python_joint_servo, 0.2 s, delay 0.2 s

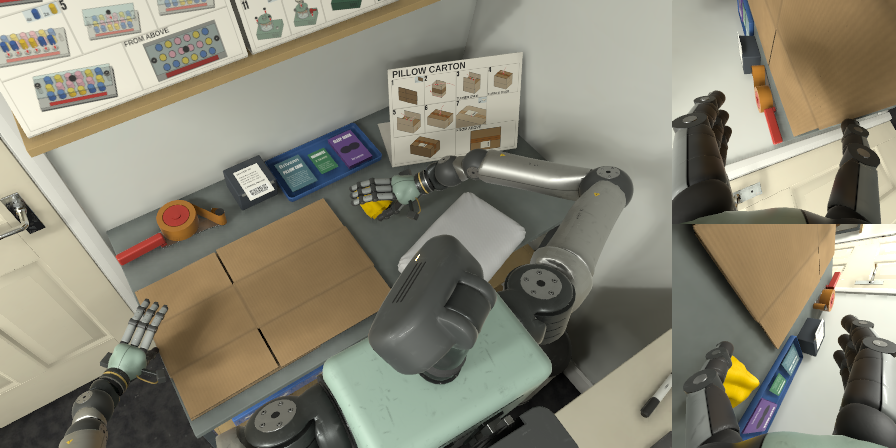R joints 77 71 -98 103 -23 23 59, 571 -218 121, 34 76 -56, 19 53 83, 124, tips 0 -71 145, 23 71 146, 0 71 146, -23 69 147. L joints 50 89 -93 99 11 29 62, 528 401 81, 66 -63 -40, -23 33 -91, 126, tips 0 78 143, 23 -73 146, 0 -73 147, -23 -73 147. Torso joints 740. Camera -99 259 1258, 49 -27 -83, -48 -88 1
right.servo_j([1.337, 1.243, -1.706, 1.798, -0.406, 0.398, 1.030])
right.gripper.move(0.124)
right.move_thumb(0.000, -0.071, 0.145)
right.move_index(0.023, 0.071, 0.146)
right.move_middle(0.000, 0.071, 0.146)
right.move_ring(-0.023, 0.069, 0.147)
left.servo_j([0.875, 1.546, -1.623, 1.735, 0.184, 0.500, 1.079])
left.gripper.move(0.126)
left.move_thumb(0.000, 0.078, 0.143)
left.move_index(0.023, -0.073, 0.146)
left.move_middle(0.000, -0.073, 0.147)
left.move_ring(-0.023, -0.073, 0.147)
torso.move(0.740)

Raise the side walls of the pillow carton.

right.servo_j([1.155, 1.307, -1.692, 1.849, -0.077, 0.431, 1.088])
right.gripper.move(0.126)
right.move_thumb(0.000, -0.075, 0.145)
right.move_index(0.023, 0.073, 0.146)
right.move_middle(0.000, 0.073, 0.147)
right.move_ring(-0.023, 0.073, 0.147)
left.servo_j([0.854, 1.513, -1.638, 1.730, 0.262, 0.522, 1.153])
left.gripper.move(0.118)
left.move_thumb(0.000, 0.049, 0.151)
left.move_ring(-0.023, -0.072, 0.147)
